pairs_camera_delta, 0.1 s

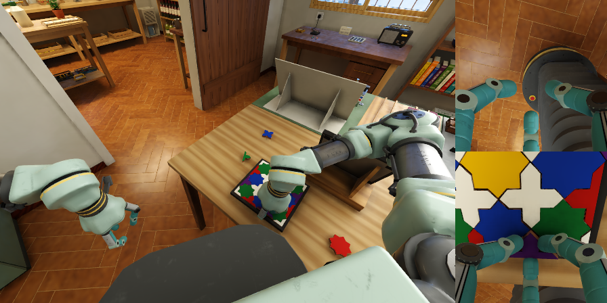R 131 195 592, -3 64 77, 33 73 -59, 19, tips 0 -19 146, 15 8 146, -15 8 146. L -295 219 501, 0 68 74, 68 -54 49, 37, tips 0 26 147, 23 -13 147, -23 -13 147. Base. Head -17 47. Camera 602, 0 -68 -74

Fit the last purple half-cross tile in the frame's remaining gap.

R: position x=+0 y=+0 z=+0 grip=+4 thumb thumb_x=+0 thumb_y=-3 thumb_z=+0 index index_x=+2 index_y=+1 index_z=+0 middle middle_x=-2 middle_y=+1 middle_z=+0 | L: grip=-1 thumb thumb_x=+0 thumb_y=+0 thumb_z=+0 index index_x=+1 index_y=+0 index_z=+0 middle middle_x=+0 middle_y=+0 middle_z=+0 | base forward=+0 left=+0 turn_left=+0.0
